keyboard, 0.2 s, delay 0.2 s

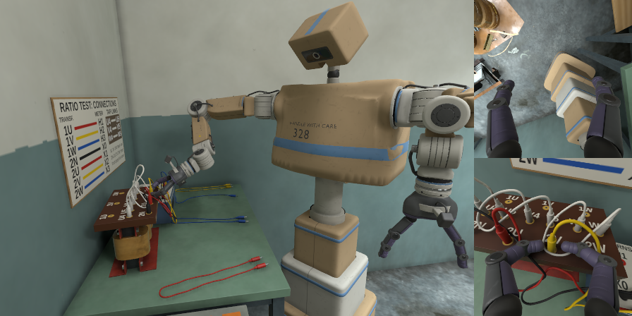R -328 339 888, -82 45 -35, -41 -3 91, 24, tips 0 -21 130, 0 20 130. L 392 349 497, 0 100 0, -96 0 28, 126, tips 0 75 146, 0 -74 147. Base. Camera 531, -1 23 97, 100 3 0

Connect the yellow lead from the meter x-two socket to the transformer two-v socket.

R> r1 z9
